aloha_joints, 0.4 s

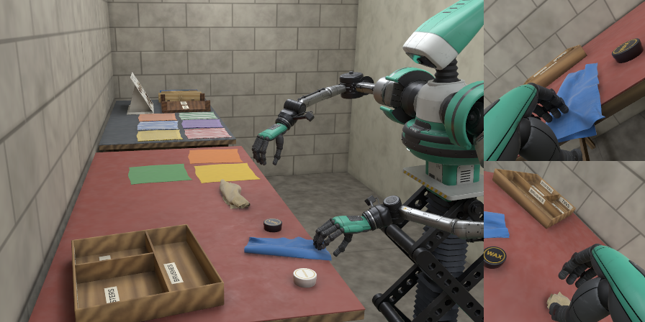R joints 101 79 -105 115 80 -34 16, 509 -249 176, 13 15 -98, 89 42 18, 36, tips 15 21 124, 21 72 125, 4 72 125, -13 73 121, -28 75 109. L joints 14 46 -63 123 -40 -64 88, 410 95 7, 50 -5 -87, -87 -1 -50, 55, tips 15 -12 124, 21 -82 125, 4 -82 125, -13 -82 122, -28 -84 110. Torso joints 279. Base. Camera 868 1315 641, -16 -95 -28, -99 16 0
[0.238, 0.797, -1.104, 2.150, -0.700, -1.123, 1.533, 0.58, 0.015, -0.012, 0.124, 0.021, -0.082, 0.125, 0.004, -0.082, 0.125, -0.013, -0.082, 0.122, -0.028, -0.084, 0.110, 1.766, 1.380, -1.838, 2.008, 1.390, -0.592, 0.288, 0.37, 0.015, 0.021, 0.124, 0.021, 0.072, 0.125, 0.004, 0.072, 0.125, -0.013, 0.073, 0.121, -0.028, 0.075, 0.109, 0.279, 0.000, 0.000, 0.000]

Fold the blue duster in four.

[0.218, 0.869, -1.131, 2.080, -0.962, -0.937, 1.697, 0.58, 0.015, -0.012, 0.124, 0.021, -0.082, 0.125, 0.004, -0.083, 0.125, -0.013, -0.083, 0.122, -0.028, -0.084, 0.110, 1.767, 1.380, -1.838, 2.008, 1.390, -0.593, 0.288, 0.37, 0.015, 0.021, 0.124, 0.021, 0.072, 0.125, 0.004, 0.072, 0.125, -0.013, 0.072, 0.121, -0.027, 0.075, 0.109, 0.279, 0.000, 0.000, 0.000]
